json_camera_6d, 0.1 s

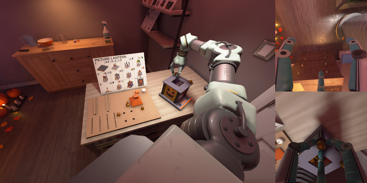R 307 -146 789, 1 70 71, 84 39 -39, 32, tips 0 -24 147, 21 12 147, -21 12 146. L -568 390 134, 0 70 72, 76 -46 45, 142, tips 0 82 147, 71 -41 147, -71 -41 147. Base. Head -40 46. Camera 646, 0 -70 -72
{"right": {"position": [0.307, -0.146, 0.789], "rotation": [0.550, -0.600, 0.581, 0.835, 0.389, -0.389], "gripper": 0.032, "thumb": [0.000, -0.024, 0.147], "index": [0.021, 0.012, 0.147], "middle": [-0.021, 0.012, 0.146]}, "left": {"position": [-0.568, 0.390, 0.134], "rotation": [-0.645, -0.548, 0.532, 0.764, -0.463, 0.449], "gripper": 0.142, "thumb": [0.000, 0.082, 0.147], "index": [0.071, -0.041, 0.147], "middle": [-0.071, -0.041, 0.147]}, "base": [0.000, 0.000, 0.000], "head": [-0.701, 0.800]}

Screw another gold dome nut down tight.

{"right": {"position": [0.307, -0.146, 0.789], "rotation": [-0.107, -0.712, 0.694, 0.994, -0.078, 0.074], "gripper": 0.032, "thumb": [0.000, -0.023, 0.147], "index": [0.021, 0.012, 0.147], "middle": [-0.021, 0.012, 0.146]}, "left": {"position": [-0.568, 0.390, 0.134], "rotation": [-0.645, -0.548, 0.532, 0.764, -0.463, 0.449], "gripper": 0.142, "thumb": [0.000, 0.082, 0.147], "index": [0.071, -0.041, 0.147], "middle": [-0.071, -0.041, 0.147]}, "base": [0.000, 0.000, 0.000], "head": [-0.700, 0.800]}
